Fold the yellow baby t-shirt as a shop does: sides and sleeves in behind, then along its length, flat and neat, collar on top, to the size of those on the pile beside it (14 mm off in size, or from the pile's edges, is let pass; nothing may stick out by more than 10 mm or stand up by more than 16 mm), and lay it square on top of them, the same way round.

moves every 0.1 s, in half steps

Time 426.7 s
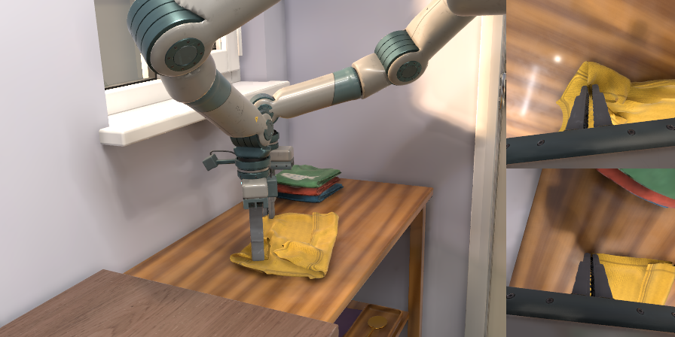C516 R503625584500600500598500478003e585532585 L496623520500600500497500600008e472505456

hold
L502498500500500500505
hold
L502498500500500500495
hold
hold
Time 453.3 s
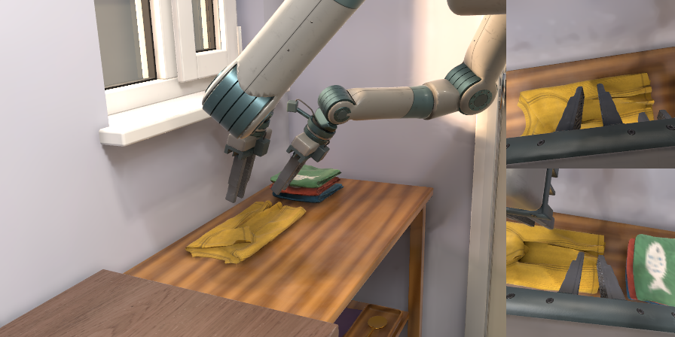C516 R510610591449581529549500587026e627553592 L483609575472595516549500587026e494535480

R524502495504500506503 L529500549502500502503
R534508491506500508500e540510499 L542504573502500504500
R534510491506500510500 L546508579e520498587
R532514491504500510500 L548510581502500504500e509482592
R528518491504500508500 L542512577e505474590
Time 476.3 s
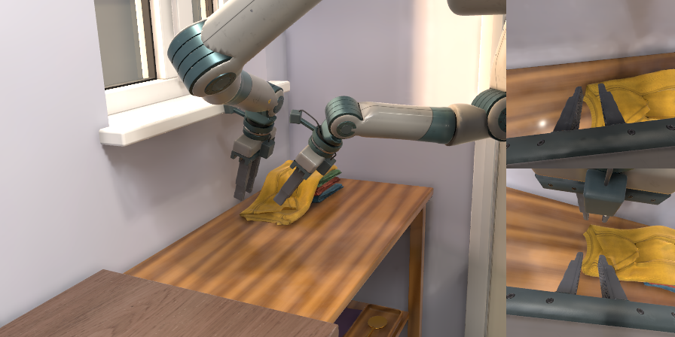C516 R511609572451577541549485586030e629561551 L488610585477592531549483586030e481518487

hold
L502500498
hold
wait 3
R504498504 L504498502
hold
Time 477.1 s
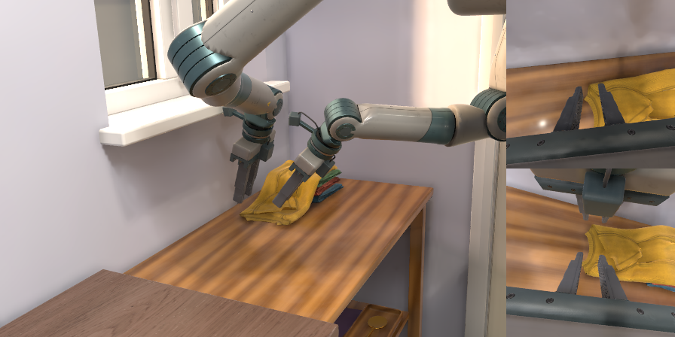C516 R510610571451577541548485586030e629561551 L487611584477592531549483586030e481519487

hold
hold
hold
R504500502496500502500 L504500502498500502500
R506504504494500504500 L508504506494500504500
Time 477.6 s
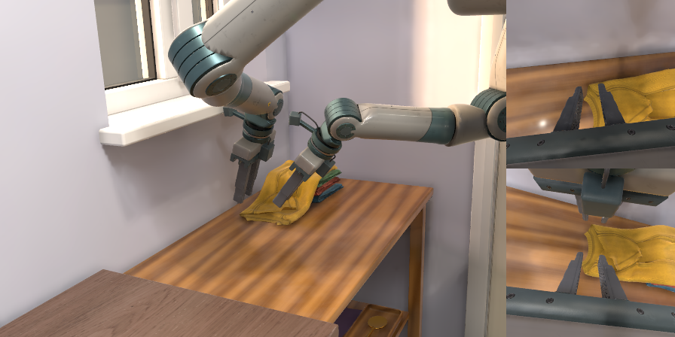C516 R511610571451577540549486586030e629561551 L487611584476592531549484586030e481519487

R508510508490500506500 L510510508490500506500
R510514508488500508500 L512514510486500508497
R510518510488500508500 L510516510484500510500
R510520508486500508500 L512518512482500509500
R510522510488500508500 L510520510484500510500
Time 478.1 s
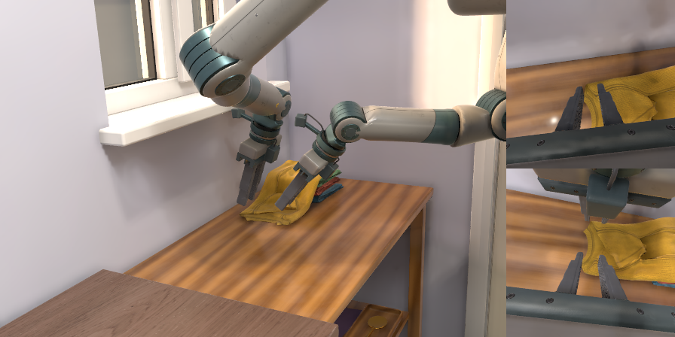C516 R512614573447578533549496587030e633562554 L489615586471593521549495587027e484520496

R510524510490500508500 L510520510486500508500
R508524508492500506500 L508522508
R506524506 L508522508494500504500
R506524504 L506524504
R506524504 L506522504
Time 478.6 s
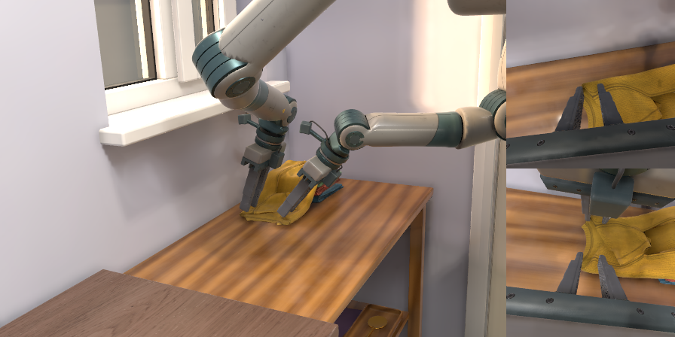C516 R513618575445578530549501587030e635562556 L490619588469594516549502587027e488522503

R504522502 L504520502
R504518502 L504518502
R502514500 L502516500
R502512500 L502512500
R502508500 L502508500
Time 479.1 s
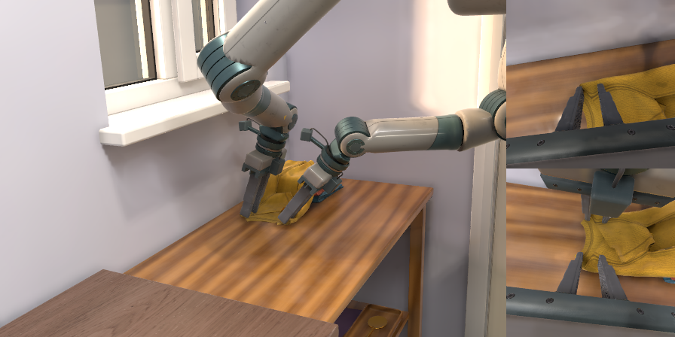C516 R513623575445578530549501587030e635562556 L491624589468594516549502587027e490524504

R502502500500500500497
hold
R502500500
hold
R502500500
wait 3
R502500502500500500497 L504502500500500500497
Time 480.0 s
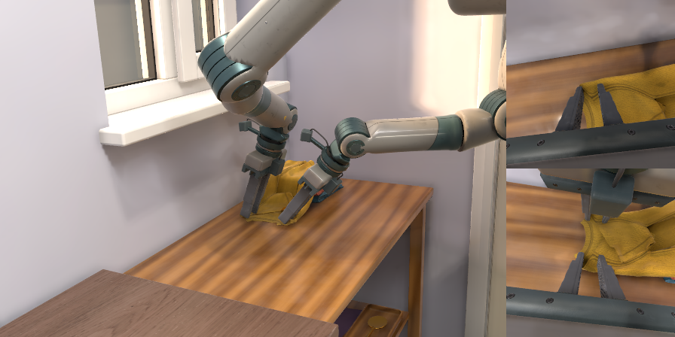C516 R513623575445578530549501587027e635562556 L491624589468593516549502587027e491524504

R504500504 L506502502
R506500504500500500497 L506502504500500500493
R506500506 L506502504
R504500504498500500497 L506500504500500500497
R504500506 L506502504
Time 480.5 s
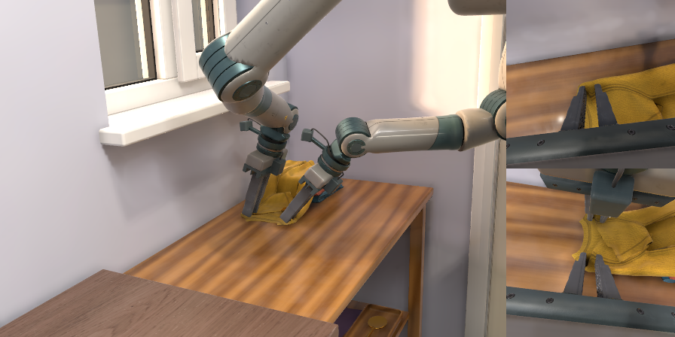C516 R514623576445578530549501587018e636562556 L491624589468593516549502587017e491524505

R504500504500500500497 L506502504500500500497
R504500506
R504500504500500500497 L504500504500500500497
R504500504 L504502504
R504500504500500500497 L504502504500500500497
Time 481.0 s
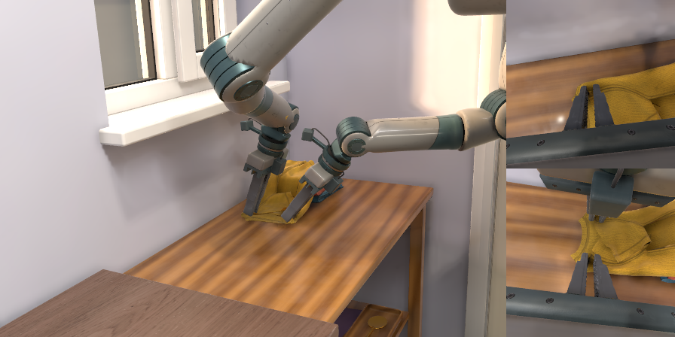C516 R514623577445578530549502587008e636562557 L492624591468593517549501587007e491524506

R504500504 L506502504
R504500504 L506502502500500500503
R504500504500500500497 L504502502500500500497
L504502500500500500497
R502500500500500500506 L502502500498500500506
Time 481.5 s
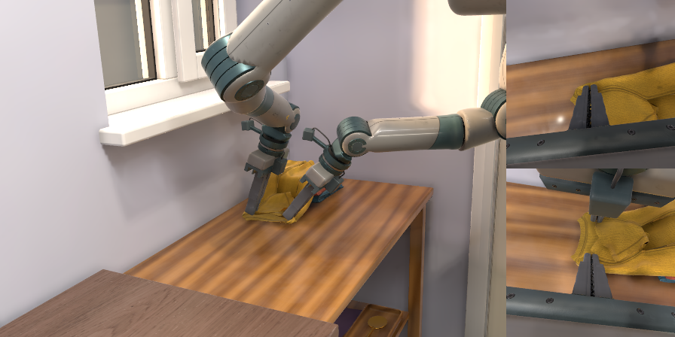C516 R515623578445578530549502587003e637562557 L492624591468593517549501587006e492524506

R502500500
R502500500500500500495 L502502500500500500495
hold
L502502498
hold
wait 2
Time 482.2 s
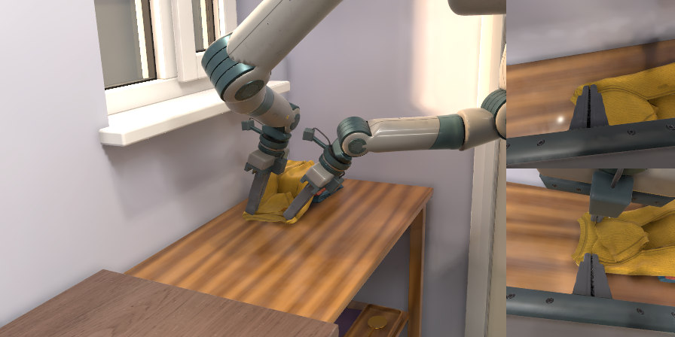C516 R515623578445578530549501587002e637562557 L492624591468593517549501587002e492524506

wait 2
R502498500 L502498498
R502496500 L502496498
R502492500 L502494498
R502488498 L502490498
R502484498 L502486500
R502482498 L502482500
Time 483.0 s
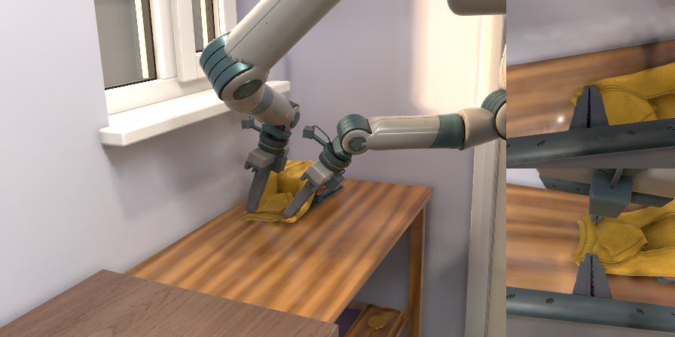C516 R515621578445578530549501587002e637562557 L492622591468593517549501587002e491524506

R502478500e498498512 L502478500
R502476500 L502476500
R502474502 L502472500
R502472502 L502470502e494494498
R502468502 L502466502
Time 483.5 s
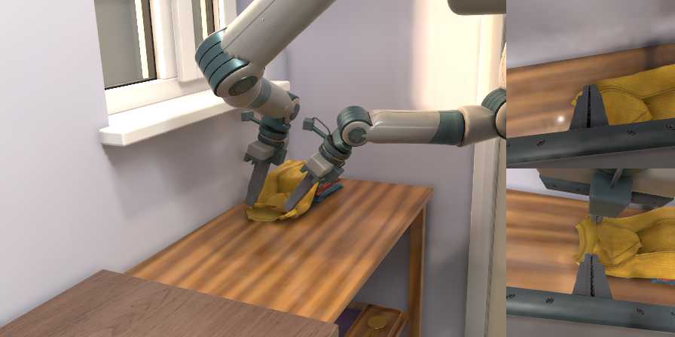C516 R515617578445578530549501587002e637562559 L492617591468593516549501587002e489522505

R504464502 L502464502
R504460502502500500500 L502460502
R506458504 L504458504
R506454504 L506454506502500500500
R506448506502500498500 L506450506502500498500
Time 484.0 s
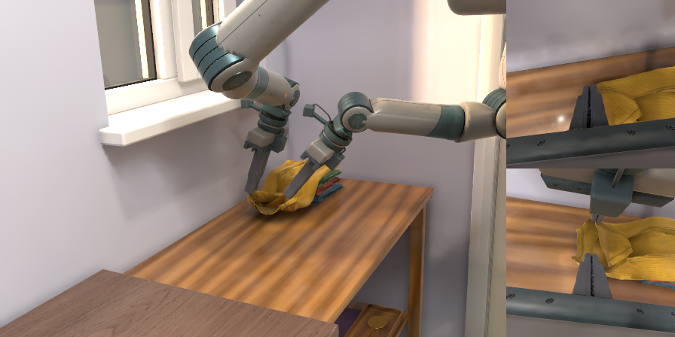C516 R515609579445578530549501587002e638562559 L492610592468593517549501587002e487519505

R508442510 L508442510
R510434514 L510434514502500498500
R513428518502500500500 L513428518
R515424524 L515424524
R517428526502500500500e493496528 L519428527502500500500
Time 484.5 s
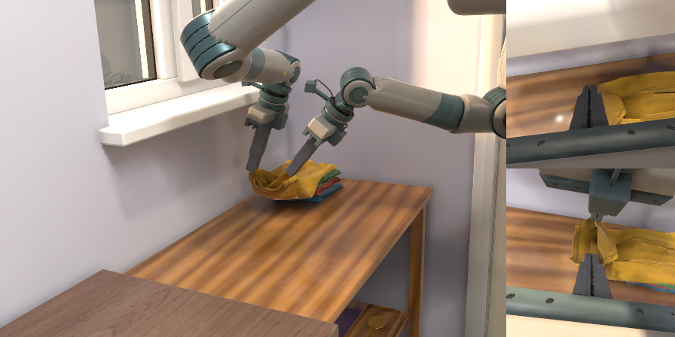C516 R518595582445578531549499587002e637562561 L494596596469593518549499587002e484514506

R517434528502500498500 L519434529
R517446530 L519446529502500498500
R517456530 L519454531
R517464528502502500500 L519464529
R519470529 L519470529
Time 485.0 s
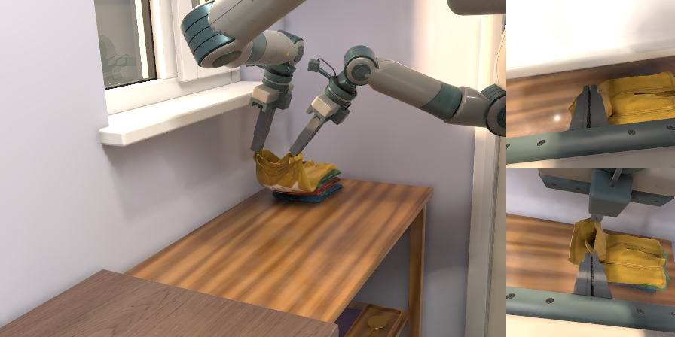C516 R521585588446578532549498587002e637561567 L498586602470593519549498587002e483510512

R519474527502500500500 L519474529502500500500
R519478527 L517476526
R517482526502500498500 L517482524
R515486524 L515486522502500500500
R513490520 L513490520
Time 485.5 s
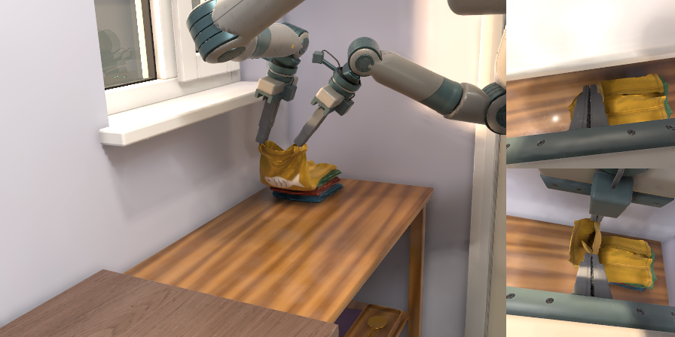C516 R524581593447578533549497587002e638561570 L501582607470593520549497587002e485508517

R512492516 L512492516
hold
L506496506
Le506508500
R502498500 L502498500
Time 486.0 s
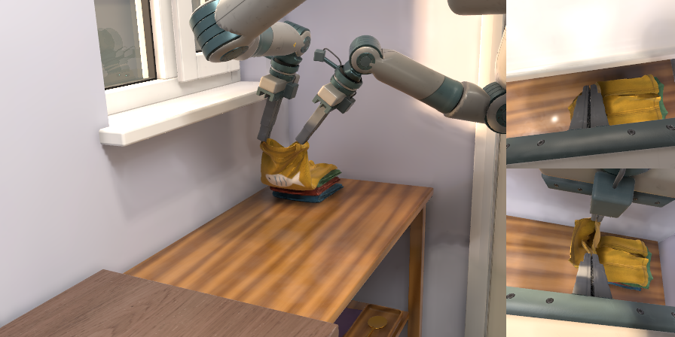C516 R525580596447578533549496587002e639561572 L502581609470593520549497587002e486508519

hold
hold
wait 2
R506496504 L504496504
R508494510 L508494510
R513492520 L513492518
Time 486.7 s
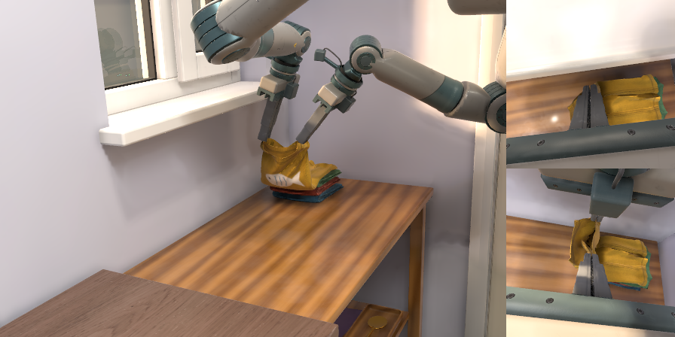C516 R525580596447578533549496587002e640561572 L502581610470593520549497587002e487509520

R515492526 L517492524
R519492531 L519492531
R521492533 L523492535
R525494539 L523494537
R525498541 L525496539
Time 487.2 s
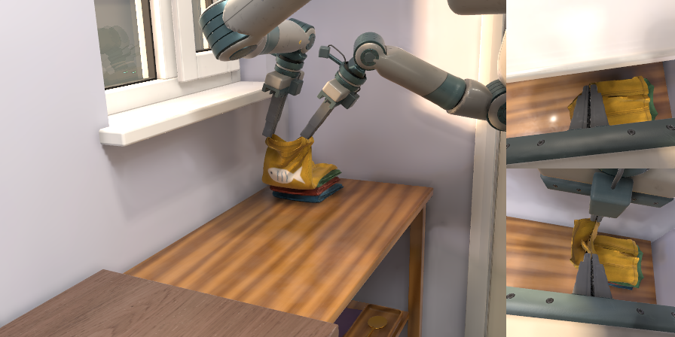C516 R529579602447578533549496587002e643560576 L505580615470593520549497587002e491508526

R525500541 L525498539
R525502541e525494535 L525500541
R525504539 L523504539
R523506535 L521504535
R519506529 L519506529
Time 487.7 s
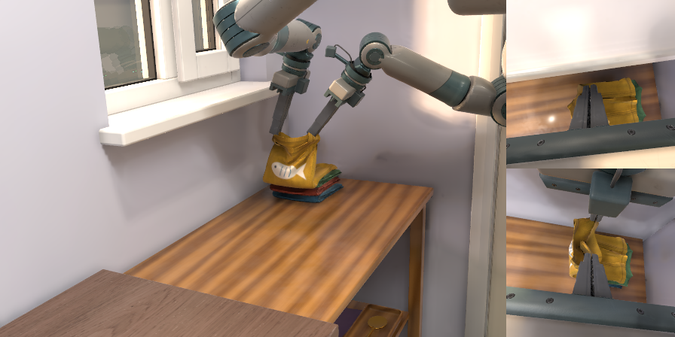C516 R534580611447578533549496587002e648559582 L511581625470593520549497587002e497508534

R515504522 L515504522
R510502512
L506500506
L502498500
hold
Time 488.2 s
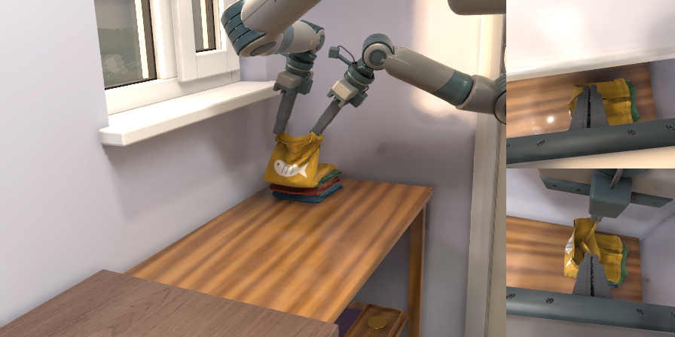C516 R536581615447578533549497587002e651559584 L513582628470593520549497587002e500508537

hold
hold
hold
R500498496 L500498496
hold
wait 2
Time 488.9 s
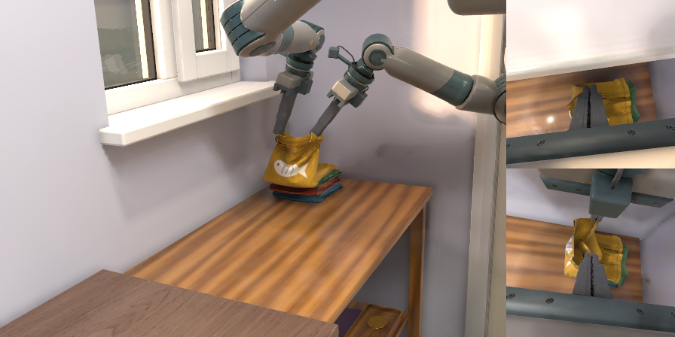C516 R536581614447578533549496587002e650559584 L512582628470593520549497587002e500508536

hold
R500498498 L500498498
hold
Re494504486
Re487512456
Re478518427
Re472520411
Re467516407
